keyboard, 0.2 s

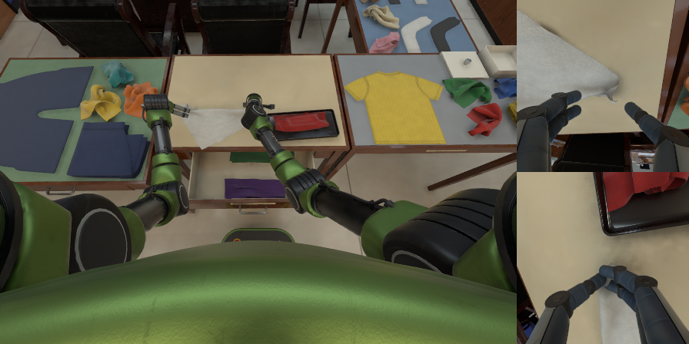R -16 811 621, 0 90 43, 0 43 -90, 0, tips 0 -4 143, 12 4 144, -12 8 146. L -358 778 603, 23 86 46, -90 1 43, 61, tips 0 40 145, 12 -38 146, -12 -38 147. Base. Head 0 69. Camera 1638, 0 93 36, 100 0 0

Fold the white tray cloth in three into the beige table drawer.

L> d4 r8 s11 i2 q6 l1 z3
